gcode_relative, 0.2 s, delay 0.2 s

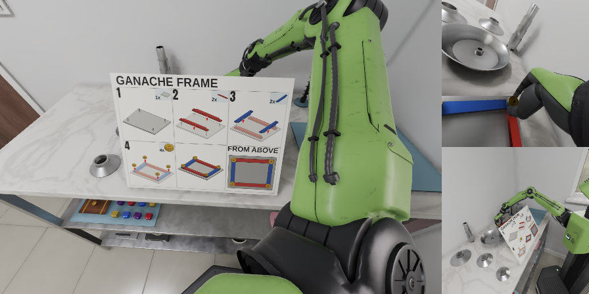R 595 -476 42, 0 0 -100, 98 18 0, 14, tips 17 27 124, 15 68 126, 7 45 69, -10 42 62. Base. Head -38 48. Camera 112 -49 448, 53 -41 -74, -62 -79 0

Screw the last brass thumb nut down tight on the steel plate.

G91 G1 X0.0 Y0.0 Z0.0 A0.0 B0.0 C0.0 S11.7
M100 (thumb) -12.1 6.1 0.0
M100 (index) 11.8 -6.3 -0.1
